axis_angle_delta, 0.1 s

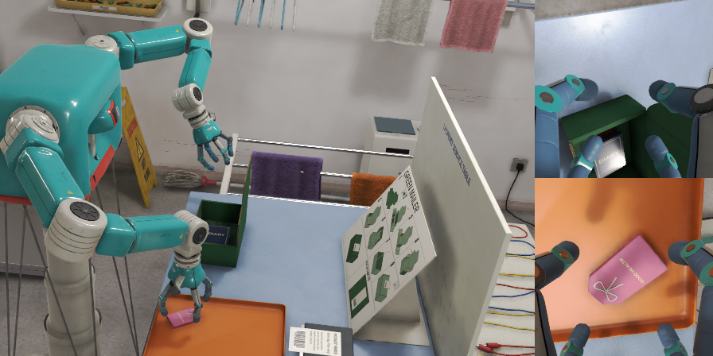R 400 -338 48, 0 -1 -100, -60 80 -1, 94, tips 0 -54 124, 53 0 123, 0 53 123, -53 0 123. L 415 185 164, 50 -4 -86, 69 63 37, 58, tips 0 36 123, 36 0 123, 0 -36 123, -36 0 123. Base. Camera 574 -1538 1087, -1 87 -49, 99 6 9

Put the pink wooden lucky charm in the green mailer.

right position: -0.2 -0.1 -1.9; rotation: 0.00 0.01 -1.00 4.0; gripper: 9.6; thumb: 0.0 -0.1 0.0; index: 0.1 0.0 0.0; middle: 0.0 0.1 0.0; ring: -0.1 0.0 0.0
left position: 0.0 0.0 0.0; gripper: 5.8; thumb: 0.0 0.0 0.0; index: 0.0 0.0 0.0; middle: 0.0 0.0 0.0; ring: 0.0 0.0 0.0
